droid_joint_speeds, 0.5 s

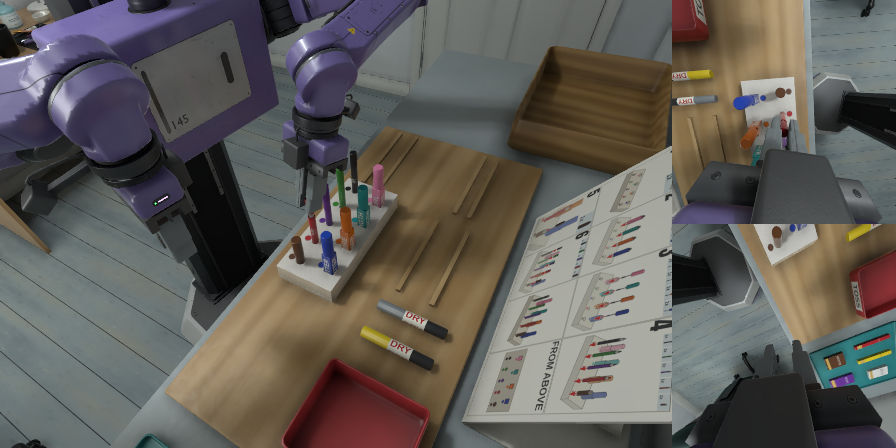R joints 146 61 56 125 -25 -110 5, 384 -226 227, 0 0 -100, 100 -6 0, 25. L joints 109 29 81 112 -47 -83 10, 403 -19 149, -2 -26 -97, -100 7 0, 12. Torso joints 658. Base. Camera 773 -312 610, -49 46 -74, 74 67 -7

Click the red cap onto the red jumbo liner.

[0.00, 0.00, 0.00, 0.00, 0.00, 0.00, 0.00, 0.74, -0.03, 0.00, -0.03, 0.01, -0.05, 0.04, -0.01, 1.00, 0.000, 0.000, 0.000, 0.000]
